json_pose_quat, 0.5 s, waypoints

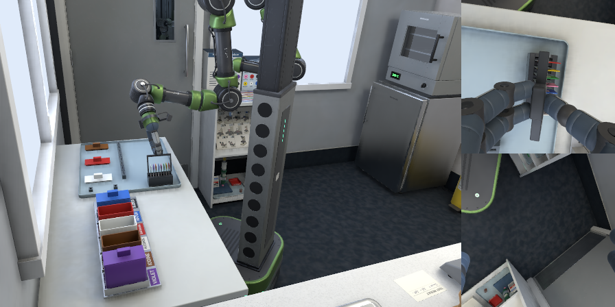R 224 -175 128, 35 18 -92, 87 31 39, 126, tips 0 -75 146, 12 74 147, -12 74 147. L 183 445 132, -25 -3 -97, -69 71 16, 5, tips 0 11 144, 12 -11 146, -12 -11 146. Base. Camera -552 1527 746, 34 -84 -43, -91 -40 7
{"right": {"position": [0.224, -0.175, 0.128], "rotation": [0.094, 0.562, 0.802, 0.178], "gripper": 0.126, "thumb": [0.000, -0.075, 0.146], "index": [0.012, 0.074, 0.147], "middle": [-0.012, 0.074, 0.147]}, "left": {"position": [0.183, 0.445, 0.132], "rotation": [0.123, 0.380, -0.916, -0.036], "gripper": 0.005, "thumb": [0.000, 0.011, 0.144], "index": [0.012, -0.011, 0.146], "middle": [-0.012, -0.011, 0.146]}, "base": [0.000, 0.000, 0.000]}

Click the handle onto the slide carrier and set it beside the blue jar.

{"right": {"rotation": [0.094, 0.563, 0.802, 0.176]}, "left": {"position": [0.184, 0.444, 0.123], "rotation": [0.115, 0.384, -0.916, -0.031], "gripper": 0.000, "thumb": [0.000, -0.022, 0.123], "index": [0.012, 0.022, 0.126], "middle": [-0.012, 0.021, 0.127]}}
